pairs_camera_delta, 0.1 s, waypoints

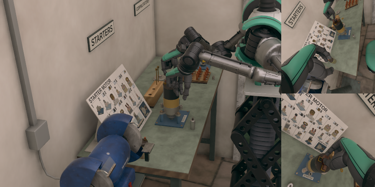R 136 -86 1761, 5 90 43, -94 -10 33, 1, tips 15 35 124, 16 57 125, 6 45 62, -10 43 55, -22 42 50. L 153 3 1384, 5 90 44, 38 39 -84, 24, tips 15 -27 124, 23 -67 125, 6 -66 125, -10 -41 66, -21 -39 60. Base. Camera 956, -5 -90 -44

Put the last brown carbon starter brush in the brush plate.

R: position x=+1 y=+9 z=+5 rotation rx=+0.1 ry=-0.2 rz=-0.2 grip=-1 thumb thumb_x=+1 thumb_y=+8 thumb_z=-3 index index_x=+1 index_y=-9 index_z=-3 middle middle_x=+0 middle_y=-1 middle_z=+0 ring ring_x=+0 ring_y=-1 ring_z=+0 little little_x=+1 little_y=-1 little_z=+1 | L: position x=+0 y=-1 z=+0 grip=-1 thumb thumb_x=+0 thumb_y=+0 thumb_z=+0 index index_x=+0 index_y=+0 index_z=+0 middle middle_x=+0 middle_y=+0 middle_z=+0 little little_x=+0 little_y=+0 little_z=+0 | base forward=+0 left=+0 turn_left=+0.0
